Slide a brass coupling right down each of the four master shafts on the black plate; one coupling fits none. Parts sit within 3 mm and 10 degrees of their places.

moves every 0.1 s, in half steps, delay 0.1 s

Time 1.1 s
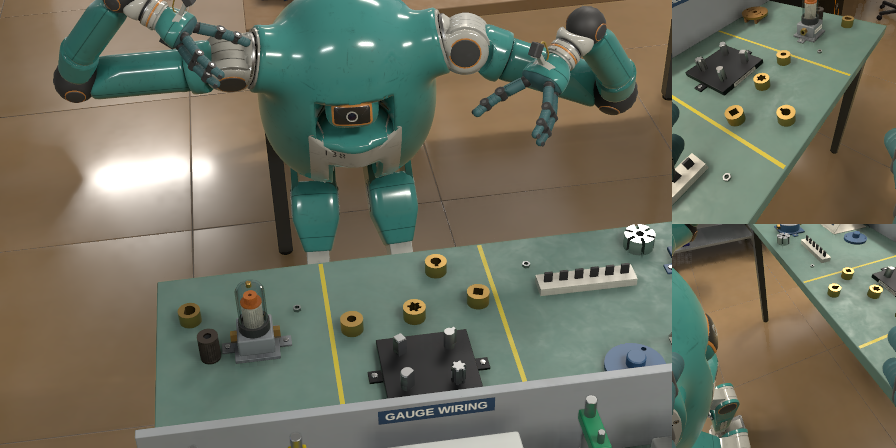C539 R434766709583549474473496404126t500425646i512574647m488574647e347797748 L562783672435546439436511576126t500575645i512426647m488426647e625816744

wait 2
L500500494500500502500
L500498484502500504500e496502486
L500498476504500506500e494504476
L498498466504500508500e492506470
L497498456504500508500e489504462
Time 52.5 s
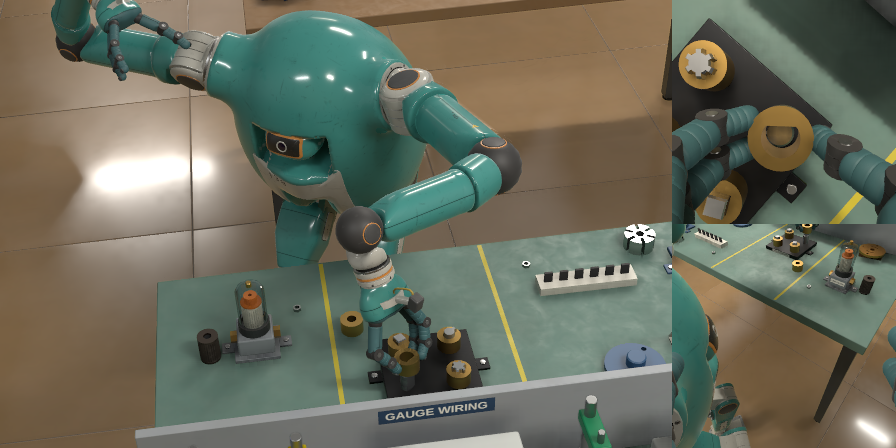C539 R397766714561549438430496429126t500425646i512574647m488574647e340797790 L511820563526594477430502428030t500523645i512476646m488476647e549775626

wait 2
L501500502503498501500t500468485i500528489m500529488
L501504502506498503500
L501508502506498503500
L501508502
L499510503
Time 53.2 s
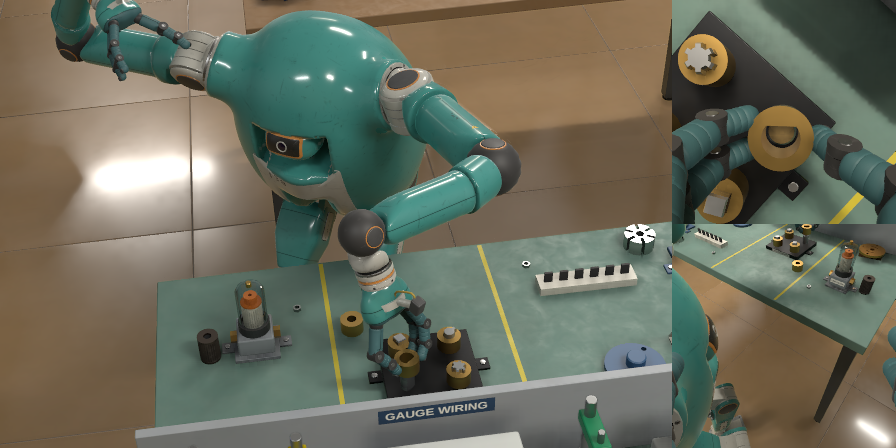C539 R397766714561549438430496429126t500425646i512574647m488574647e340797790 L511821563524595481431503428030t500523645i512476646m488476647e549776626

L499510503
L500510500
L500510500
L500510500
L500508500
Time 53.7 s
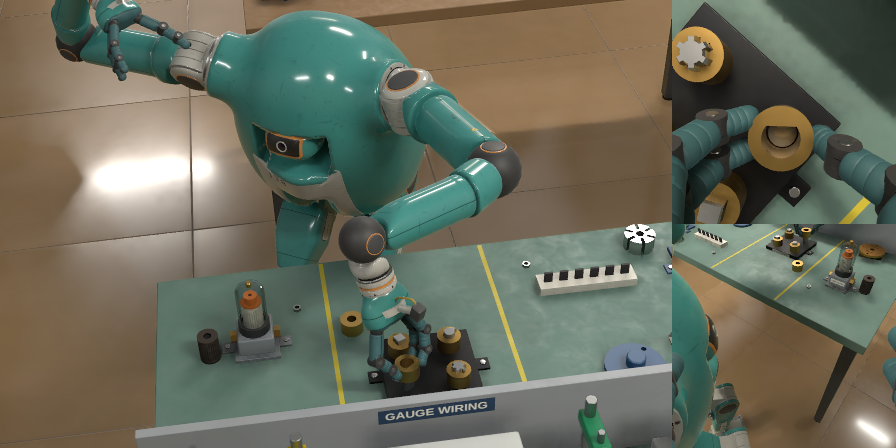C539 R397766714561549438430496429126t500425646i512574647m488574647e340797790 L511825563524595481431503427030t500523645i512476646m488476647e549777626

L498508501
L498510501
L500510500
L501510502
L499510503
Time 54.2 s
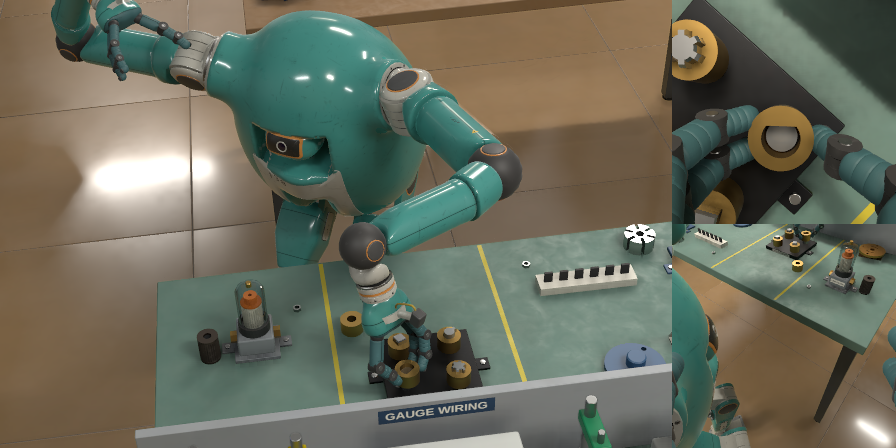C539 R397766714561549438430496429126t500425646i512574647m488574647e340797790 L511828563524595481431503427030t500523645i512476646m488476647e550778626

L498510501
L498510501
L498510501
L499506503
L499502503501500502500
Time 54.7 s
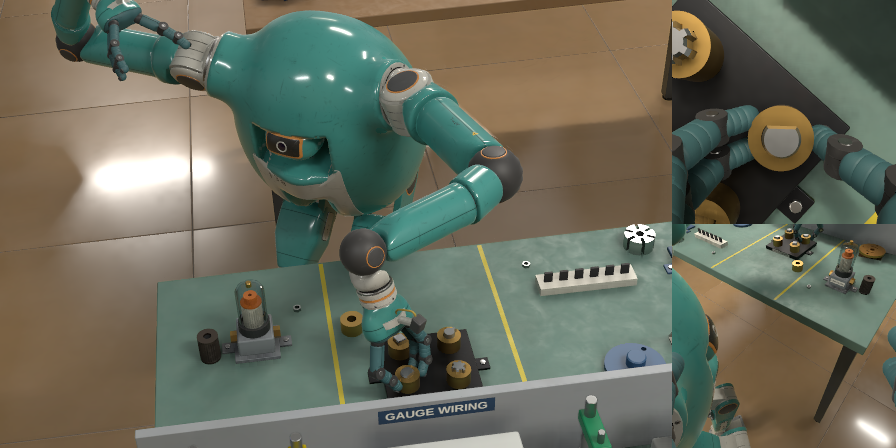C539 R397766714561549438430496429126t500425646i512574647m488574647e340797790 L511831563524595481431503427030t500523645i512476646m488476647e550779626

hold
hold
L500498500
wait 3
Lt500475490i500521492m500522492
Lt500491498i500508498m500508498
Lt500501500i500499500m500499500
L500500500t500502500i500498500m500498500
Lt500503500i500497500m500497500
Lt500503500i500496500m500496500
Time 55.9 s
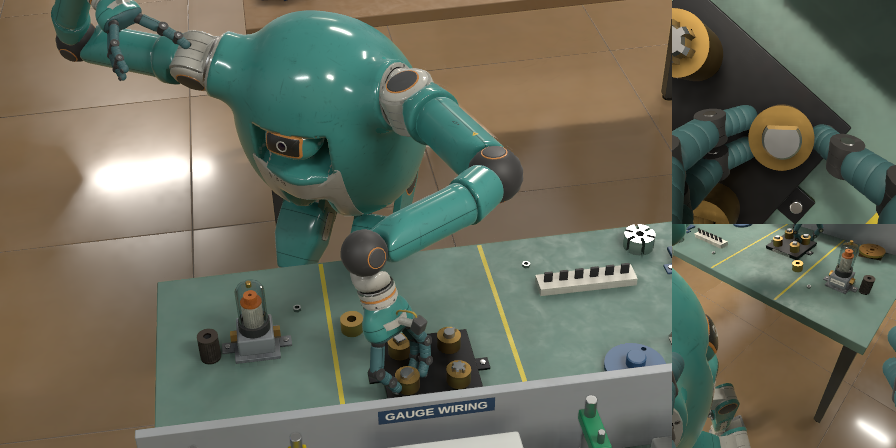C539 R397766714561549438430496429126t500425646i512574647m488574647e340797790 L511831563524595481431503427035t500526645i512474647m488474647e550779626

Lt500508500i500493500m500492500
Lt500506500m500494500
Li500496500
Lm500499500
L500496500t500501500
L498476501
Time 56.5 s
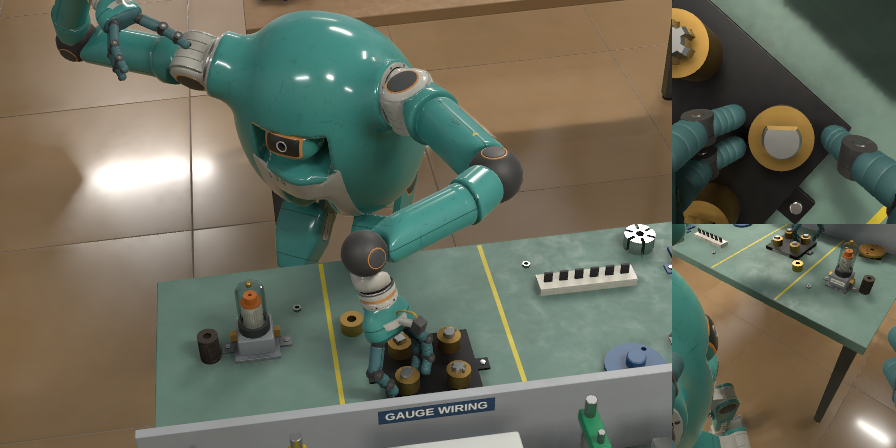C539 R397766714561549438430496429126t500425646i512574647m488574647e340797790 L511831563524595481431503427049t500533645i512468647m488467647e550779626

L499452503
L502430508
L501416515499498498500
L502416526
L503424532
